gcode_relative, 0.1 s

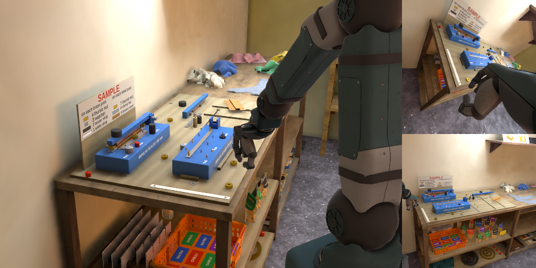R -4 -430 192, 1 0 -100, -19 -98 0, 10, tips 17 29 106, 17 65 108, 6 43 74. Base. Camera 625 421 701, -47 -80 -37, -86 50 1

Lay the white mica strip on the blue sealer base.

G91 G1 X0.0 Y0.0 Z0.0 A0.0 B0.0 C0.0 S10.3
M100 (base) 0.0 0.0 -2.5
